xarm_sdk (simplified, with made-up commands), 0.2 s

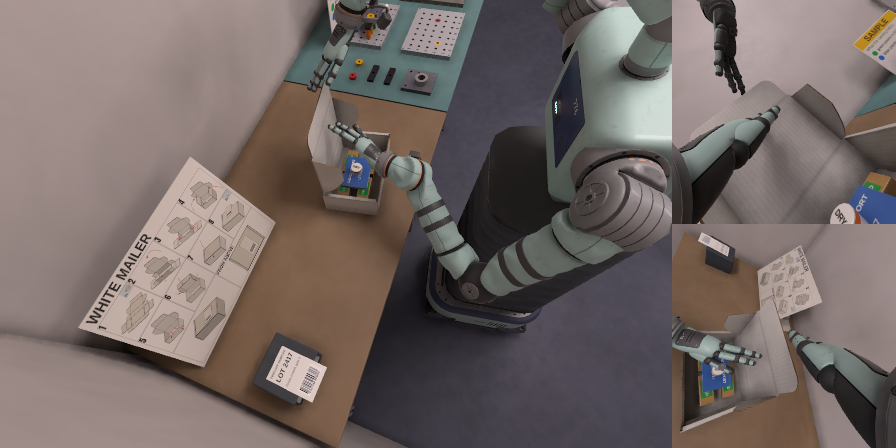R 549 -78 314, -17 -11 -98, 79 57 -20, 24, tips 47 87 62, 23 120 82, 3 127 88. L 533 4 133, 64 -30 -71, -64 30 -71, 25, tips 47 -87 63, 22 -120 82, 3 -129 86. Base. Camera 360 573 896, 20 -41 -89, -97 -21 -12
right.set_servo_cartesian([549.4, -77.9, 313.6, -168.5, -0.4, 125.7])
right.set_gripper_position(252)
right.move_thumb(46.7, 87.2, 62.3)
right.move_index(22.8, 120.3, 81.5)
right.move_middle(3.5, 127.0, 88.2)
left.set_servo_cartesian([533.2, 4.1, 133.2, -134.9, 0.0, -114.7])
left.set_gripper_position(263)
left.move_thumb(46.8, -87.2, 62.7)
left.move_index(22.3, -120.3, 81.5)
left.move_middle(3.2, -129.1, 85.7)
base.move(0.0, 0.0, 0.0)

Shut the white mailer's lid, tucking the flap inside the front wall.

right.set_servo_cartesian([559.4, -75.9, 277.8, -168.0, -0.1, 128.8])
right.set_gripper_position(255)
right.move_thumb(46.7, 87.2, 62.2)
right.move_index(23.1, 120.3, 81.6)
right.move_middle(3.5, 129.1, 85.2)
left.set_servo_cartesian([532.5, 4.7, 133.4, -134.9, 0.0, -114.8])
left.set_gripper_position(259)
left.move_thumb(46.5, -87.3, 62.7)
left.move_middle(3.1, -128.5, 85.8)
